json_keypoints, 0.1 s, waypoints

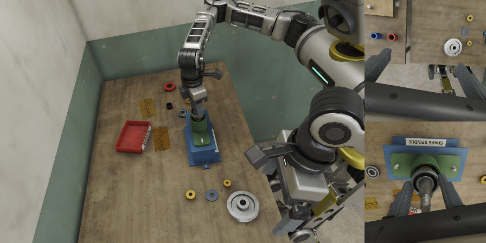R 432 -169 967, -1 0 -100, -15 99 0, 45. L 389 309 1168, 27 -7 -96, -26 -97 0, 110. Base. Camera 543 540 1648, -5 -70 -71, -97 21 -14
{"right": {"points": [432.3, -169.1, 1087.4, 436.4, -200.8, 967.3, 426.8, -136.8, 967.5]}, "left": {"points": [356.8, 317.7, 1283.4, 372.0, 246.6, 1167.8, 405.3, 372.3, 1168.0]}, "base": [0.0, 0.0, 0.000]}

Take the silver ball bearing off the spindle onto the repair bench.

{"right": {"points": [431.9, -169.1, 1120.7, 435.6, -195.8, 1000.7, 427.5, -141.7, 1000.8]}, "left": {"points": [356.5, 318.8, 1283.6, 371.6, 247.6, 1168.1, 403.7, 373.6, 1167.8]}, "base": [0.4, 0.1, 0.000]}
